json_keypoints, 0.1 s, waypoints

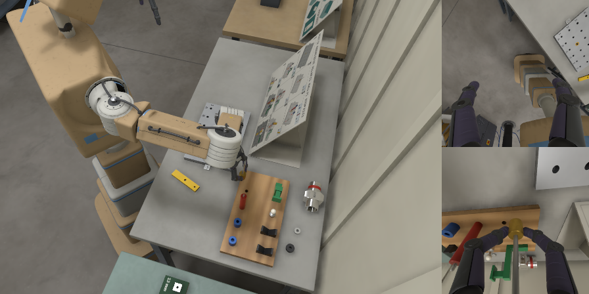R 347 -443 83, 17 -27 -95, 84 54 -1, 19, tips 0 -17 145, 0 18 145. L 347 217 397, 0 0 -100, 0 -100 0, 126, tips 0 75 146, 0 -74 147. Base. Camera -56 -905 1207, 30 46 -84, 84 -55 0
{"right": {"points": [327.1, -410.6, 196.8, 330.7, -453.8, 83.2, 363.5, -432.8, 82.9], "thumb": [0.0, -17.3, 144.7], "index": [0.0, 18.3, 145.2]}, "left": {"points": [346.8, 216.8, 516.5, 346.6, 143.9, 396.5, 346.5, 290.0, 396.6], "thumb": [0.0, 74.6, 146.0], "index": [0.0, -74.0, 146.6]}, "base": [0.0, 0.0, 0.000]}

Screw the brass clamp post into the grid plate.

{"right": {"points": [336.0, -341.3, 224.1, 355.1, -369.9, 108.5, 368.7, -349.5, 108.3], "thumb": [0.0, 5.3, 133.9], "index": [0.0, -14.2, 128.2]}, "left": {"points": [346.7, 217.4, 516.5, 346.6, 144.3, 396.5, 346.5, 290.4, 396.5]}, "base": [-0.2, -0.2, 0.000]}
